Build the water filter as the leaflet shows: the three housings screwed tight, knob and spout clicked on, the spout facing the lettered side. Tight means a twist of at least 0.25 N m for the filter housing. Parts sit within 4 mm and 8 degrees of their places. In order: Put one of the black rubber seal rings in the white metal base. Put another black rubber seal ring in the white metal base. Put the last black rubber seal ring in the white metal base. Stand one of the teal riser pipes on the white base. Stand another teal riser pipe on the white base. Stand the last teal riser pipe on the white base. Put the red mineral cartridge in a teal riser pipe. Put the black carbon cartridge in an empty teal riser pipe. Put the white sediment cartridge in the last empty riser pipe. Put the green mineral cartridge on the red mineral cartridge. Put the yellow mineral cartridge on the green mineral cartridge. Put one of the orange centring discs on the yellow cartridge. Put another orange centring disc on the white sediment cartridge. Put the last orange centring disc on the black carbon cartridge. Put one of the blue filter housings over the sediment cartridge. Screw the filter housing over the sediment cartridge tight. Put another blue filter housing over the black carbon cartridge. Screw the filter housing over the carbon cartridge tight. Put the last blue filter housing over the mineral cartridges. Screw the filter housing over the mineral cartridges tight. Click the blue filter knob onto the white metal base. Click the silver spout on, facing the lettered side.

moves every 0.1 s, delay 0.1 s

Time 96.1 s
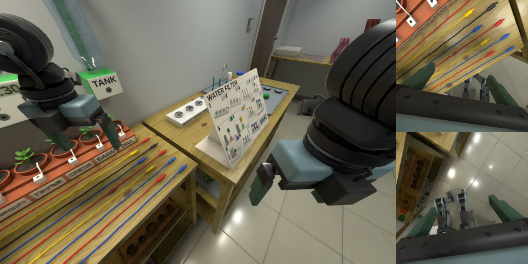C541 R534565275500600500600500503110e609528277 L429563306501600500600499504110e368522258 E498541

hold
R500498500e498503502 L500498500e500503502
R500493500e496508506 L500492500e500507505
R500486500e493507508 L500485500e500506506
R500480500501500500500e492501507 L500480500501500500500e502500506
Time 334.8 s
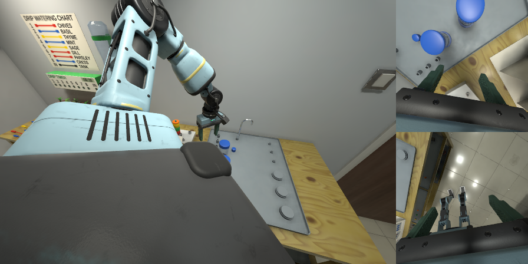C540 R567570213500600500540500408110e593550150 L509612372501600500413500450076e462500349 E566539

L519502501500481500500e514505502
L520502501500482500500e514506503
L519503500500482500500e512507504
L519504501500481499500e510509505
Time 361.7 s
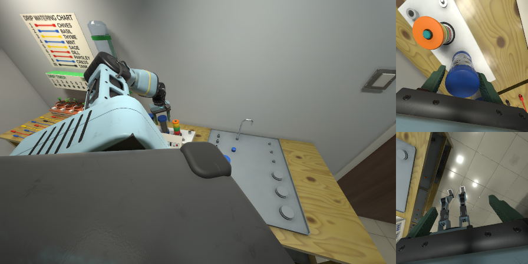C540 R567570213500600500540500408110e593550150 L439623422500600500419500441069e426532355 E566539

L500500500501450500500
L500500500501451500500
L500499500500460500500e502499501
L500499500500472500500
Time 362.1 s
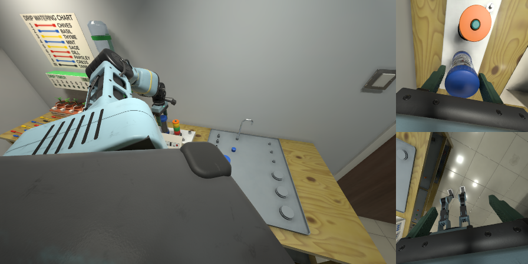C540 R567570213500600500540500408110e593550150 L439623422500600501482501402069e428530356 E566539

L500501500500486500500
hold
L500500500
L500499500500500500478
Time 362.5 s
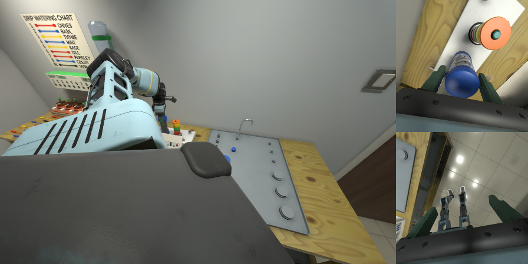C540 R567570213500600500540500408110e593550150 L440624422500600500508500400069e428530356 E566539

hold
L500500500
hold
hold
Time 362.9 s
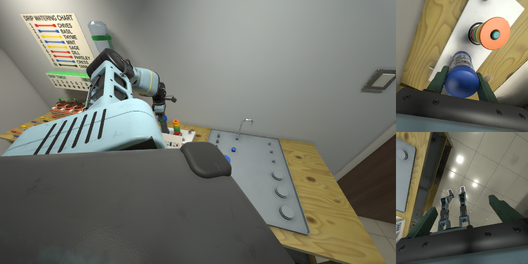C540 R567570213500600500540500408110e593550150 L440623422500600500508500400056e428530356 E566539

hold
L500501500500522500500
L500501500500544500500
L500501501500552500500
L500501501499552500500
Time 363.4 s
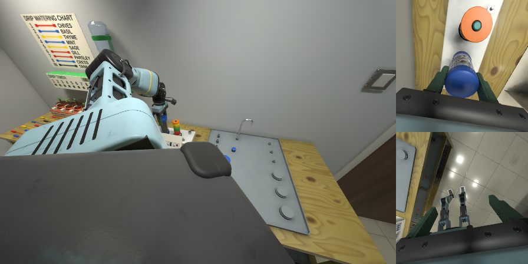C540 R567570213500600500540500408110e593550150 L440623422500600500466500406056e428530356 E566539

L500501501499552500500
L500501501499552500500
L500501501499552500500
L500501501499552501500
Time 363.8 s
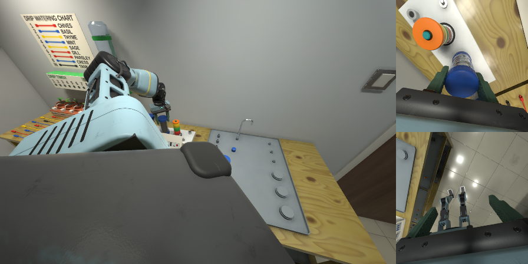C540 R567570213500600500540500408110e594550150 L440623422500600501409501458056e426532355 E566539

L500501502499552501500
L501501502499552501500
L501501502500552501500e495507499
L501501502500552500500
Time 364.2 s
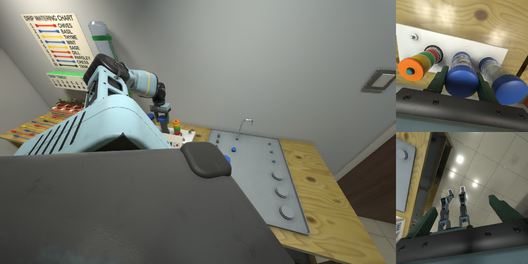C540 R567570213500600500540500408110e594550150 L439623422500600500406500534056e425533355 E566539

L501501502500553500500
L502501502500553500500
L502501501499552500500
L502501501499552500500
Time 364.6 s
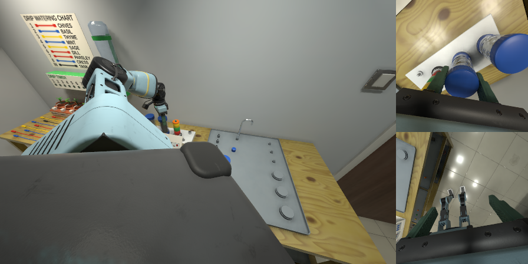C540 R567570213500600500540500408110e594550150 L439623422500600500459500591056e423535354 E566539

L502501501499552500500
L503501501499552500500
L503501500499552500500
L502502500498551500500
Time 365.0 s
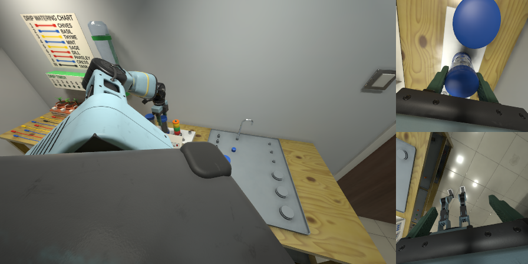C540 R567570213500600500540500408110e594550150 L439624422499600501536499593056e422536354 E566539

L502502500498543500500
L502501499498533500500
L502501499498526500500
L502501499499523500500
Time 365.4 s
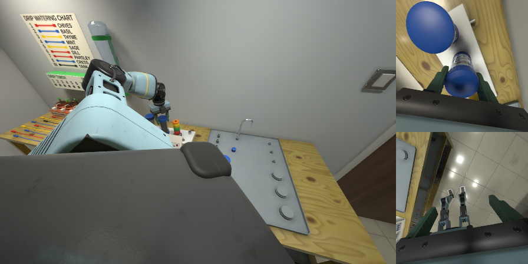C540 R567570213500600500540500408110e594550150 L439624422500600501581500558056e421536354 E566539

L502501500499521500500
L502501500499519500500
L501501500500512500500
L501501500
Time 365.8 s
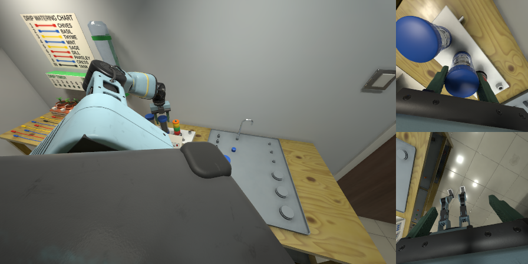C540 R567570213500600500540500408110e594550150 L439624422500600501594500535057e421537354 E566539

hold
hold
L501501500499502500511
hold
hold
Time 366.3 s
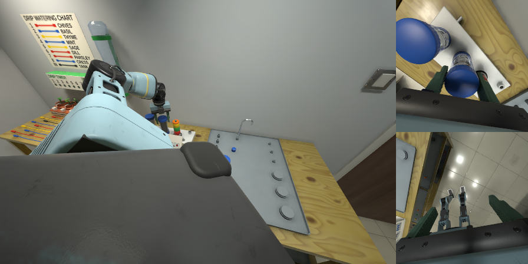C540 R567570213500600500540500408110e594550150 L440624422500600500594500534066e421537354 E566539

hold
hold
L500500500
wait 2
L500486500e494496495
L500473499
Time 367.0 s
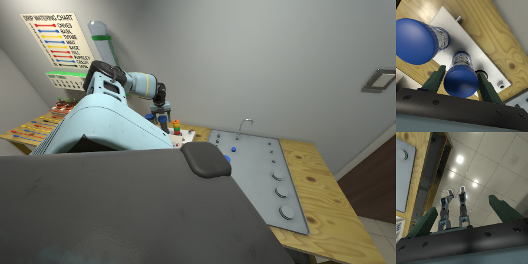C540 R567570213500600500540500408110e593550150 L440624422500600500595500533068e422537354 E566539

L500467499500499500500
L500469499500497501508
L504475497500490500500
L507483494500484500500
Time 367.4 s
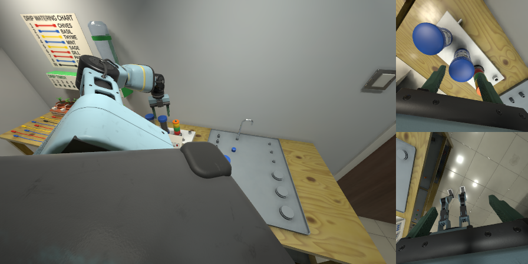C540 R567570213500600500540500408110e594550150 L440611422500600500594500534068e419532351 E566539

L511489490500482500500
L514493488500481500500
L515496487500481500500
L515498487500482500500
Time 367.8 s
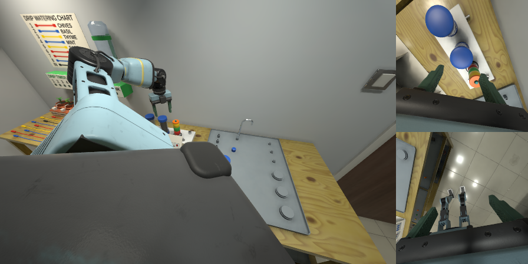C540 R567570213500600500540500408110e594550150 L444605418500600500582500558076e417527349 E566539

L515499486500482499500
L515500487500481499500
L515500487500481500500
L515501487500482500500e500495498
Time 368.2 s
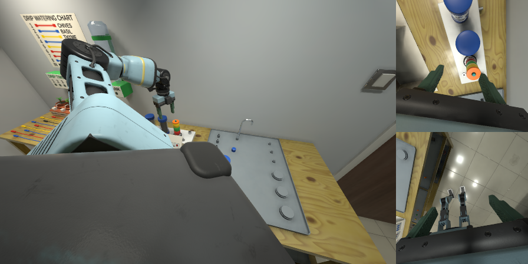C540 R567570213500600500540500408110e594550150 L451605412500600500562500578076e417523348 E566539

L515502486500482500500e499496498
L515502486500481500500
L515501487500481500500
L515502487500481500500
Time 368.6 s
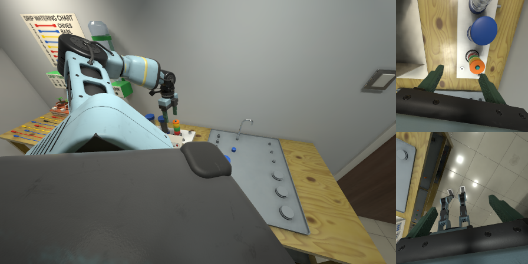C540 R567570213500600500540500408110e594550150 L458606406500600500538500593076e417521347 E566539

L515502487500481499500
L515501487500482499500
L515501487500482500500
L515502487500481500500
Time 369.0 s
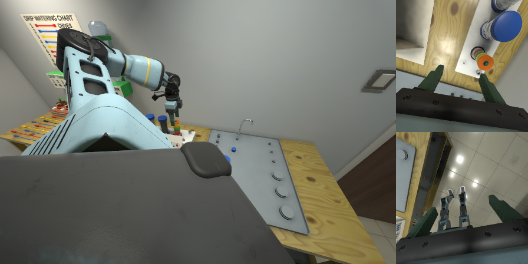C540 R567570213500600500540500408110e594550150 L464606400501600500510500600076e419518347 E566539

L515502486500481500500
L515502486500481500500
L515502487500482500500
L515501487500482500500
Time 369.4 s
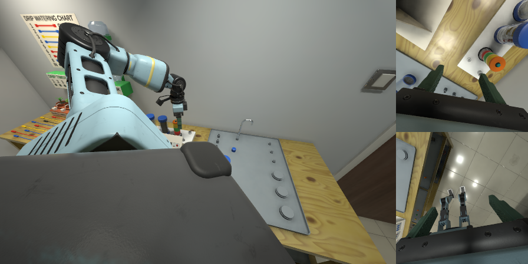C540 R567570213500600500540500408110e594550150 L471607394500600500481500598076e421516347 E566539

L515501487500481500500
L515502487500481500500
L515502487501481500500
L516502486501482499500
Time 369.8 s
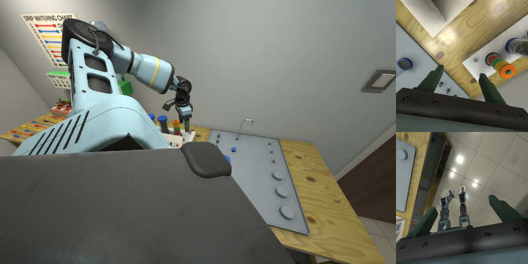C540 R567570213500600500540500408110e594550150 L478608388500600500454500589076e424514348 E566539

L515502486500482499500
L515502487500481500500
L515501487500481500500
L515502486500482500500
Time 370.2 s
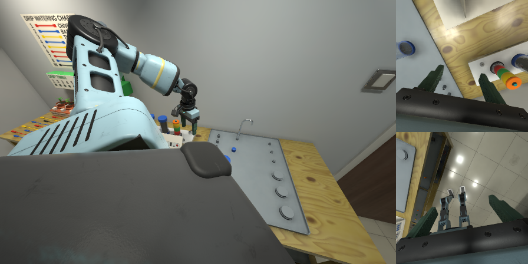C540 R567570213500600500540500408110e594550150 L484609382500600501431500572076e428513349 E566539

L515502487500482500500
L516502487500481499500e507503504
L516501487500481499500
L515501486500481500500
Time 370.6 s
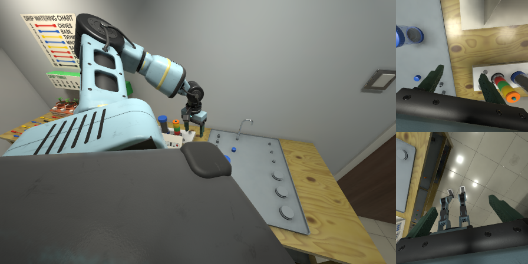C540 R567570213500600500540500408110e593550150 L491609376500600501414500550076e431512350 E566539

L515501487500481500500
L515502487500482500500
L515502487500482500500
L515502487500481499500
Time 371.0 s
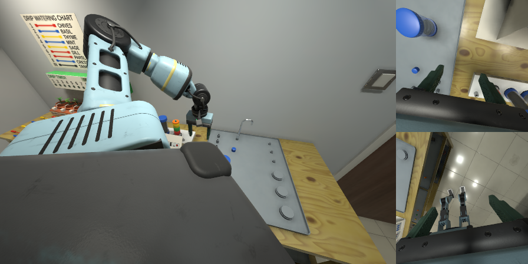C540 R567570213500600500540500408110e593550150 L497610370500600501403500524076e435512352 E566539

L515502486500481499500
L515501487500481500500
L515501487500482500500
L515502487500482500500
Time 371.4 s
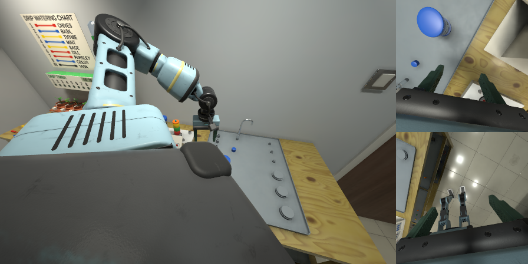C540 R567570213500600500540500408110e594550150 L504611364500600501400500495076e441512353 E566539

L515502486500481500500
L515502486500481499500
L515502487500481499500
L515502487500481500500
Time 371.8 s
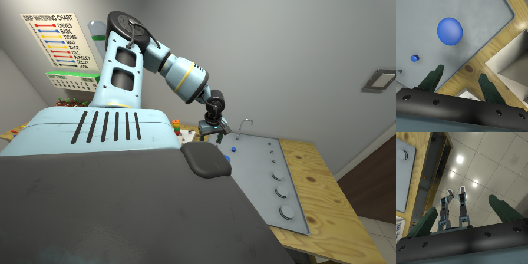C540 R567570213500600500540500408110e593550150 L511611358500600501406500467076e448511354 E566539

L515502487500482500500e523492498
L515503487500482499500e524492497
L515504487500481499500
L515505487500481500500
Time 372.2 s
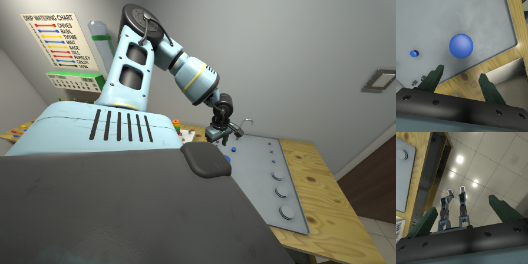C540 R567570213500600500540500408110e593550150 L517613353500600501419501442076e458508353 E566539

L514508488500482500500
L513509489500482499500
L510512491500484499500
L506513494500487500500
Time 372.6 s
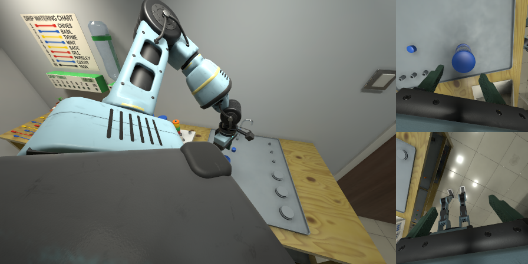C540 R567570213500600500540500408110e593550150 L524616347500600501438501421076e470506352 E566539

L503509497499493500500
hold
L500500500500500500500
hold
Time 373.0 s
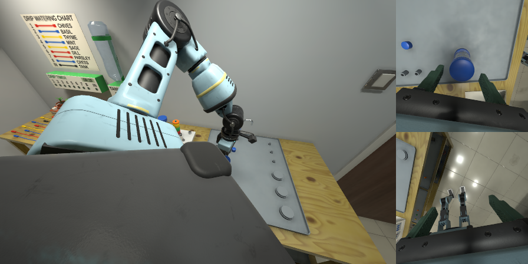C540 R567570213500600500540500408110e593550150 L525620345500600500448500414076e475507352 E566539

hold
L500515501
L499528501
L499529500500500499500
